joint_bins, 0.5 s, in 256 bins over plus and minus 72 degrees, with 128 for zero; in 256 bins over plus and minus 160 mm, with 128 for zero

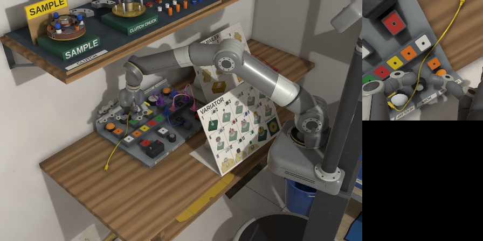R joints -17 51 -6 63 -12 65 -49, 796 175 972, 19 4 -98, 73 66 17, 22, tips 0 -24 158, 30 125 157, 0 22 160, -30 123 159. Torso joints 763. Base. Camera -122 1311 2116, 39 -68 -63, -87 -49 -1

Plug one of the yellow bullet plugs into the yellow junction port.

126 144 129 102 136 151 152 37 128 128 128 128 128 128 128 128 128 128 128 128 128 128 128 128
